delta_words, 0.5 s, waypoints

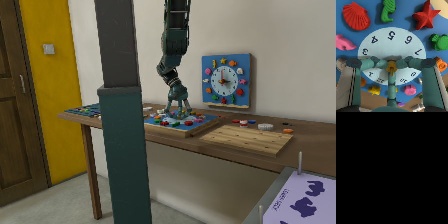R 38 290 1116, 1 100 0, -76 0 65, 20, tips 0 -19 135, 16 9 136, -16 9 136. Base. Camera 325, -1 22 97, 100 6 0

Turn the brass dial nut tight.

R away 2 cw 61 tipleft 1 close 15t500515490i480488482m520488482 B500500500
